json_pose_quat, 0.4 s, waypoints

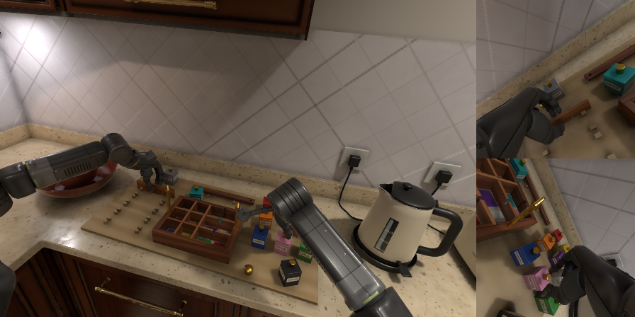R 571 -256 96, 12 -32 -94, 94 34 0, 14, tips 15 26 124, 15 67 126, 6 43 75, -10 40 66, -21 39 60. L 671 223 47, -1 -14 -99, -100 1 0, 20, tips 15 -29 124, 24 -64 125, 6 -64 125, -10 -40 66, -22 -39 60. Base. Camera 46 -227 588, 85 20 -49, 28 -96 8
{"right": {"position": [0.571, -0.256, 0.096], "rotation": [0.142, 0.566, 0.806, -0.099], "gripper": 0.014, "thumb": [0.015, 0.026, 0.124], "index": [0.015, 0.067, 0.126], "middle": [0.006, 0.043, 0.075], "ring": [-0.010, 0.040, 0.066], "little": [-0.021, 0.039, 0.060]}, "left": {"position": [0.671, 0.223, 0.047], "rotation": [0.052, 0.700, -0.710, 0.049], "gripper": 0.020, "thumb": [0.015, -0.029, 0.124], "index": [0.024, -0.064, 0.125], "middle": [0.006, -0.064, 0.125], "ring": [-0.010, -0.040, 0.066], "little": [-0.022, -0.039, 0.060]}, "base": [0.000, 0.000, 0.000]}

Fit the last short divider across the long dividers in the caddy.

{"right": {"thumb": [0.016, 0.026, 0.124], "index": [0.015, 0.068, 0.126], "ring": [-0.010, 0.041, 0.066], "little": [-0.020, 0.039, 0.059]}, "left": {"position": [0.671, 0.221, 0.046], "gripper": 0.010, "thumb": [0.016, -0.037, 0.124], "index": [0.021, -0.056, 0.125], "middle": [0.004, -0.055, 0.125], "little": [-0.021, -0.039, 0.060]}}
